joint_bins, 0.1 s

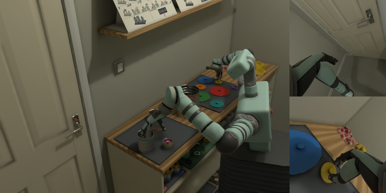R joints 95 112 -123 80 -125 69 -95, 308 -757 46, 0 0 -100, -27 -96 0, 29, tips 13 18 105, 21 59 106, 6 61 106. L joints 119 104 -74 99 123 -119 95, 472 465 365, 0 0 -100, -80 -61 0, 81, tips 13 10 103, 18 -89 104, 3 -90 105. Torso joints 187. Base. Camera 119 1462 1168, 31 -81 -50, -94 -33 -6

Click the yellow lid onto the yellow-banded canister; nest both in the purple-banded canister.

126 126 126 127 131 123 131 59 128 129 128 128 126 127 128 126 128 128 128 128 128 128 128 128 255 128 128 128 128 128 128 128 128 128 128 128 128 128
